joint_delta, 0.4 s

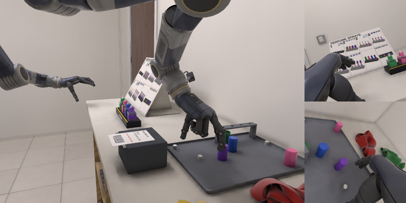R joints 82 86 -126 106 47 -89 145, 296 -490 904, -2 -5 -100, -29 -96 6, 96, tips 15 -12 123, 24 106 124, 6 106 125, -10 41 66, -21 39 59. L joints 16 43 25 35 65 -91 -84, 604 198 929, 16 -73 -66, -57 48 -66, 96, tips 15 12 123, 21 -106 124, 4 -106 125, -13 -107 122, -28 -104 102. Torso joints 655. Base. Camera -263 -584 1149, 89 39 -24, 41 -91 1

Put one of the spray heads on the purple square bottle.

R500500500500500500500476t500500501i492500499m499438450r500500500l500500500 B500500500
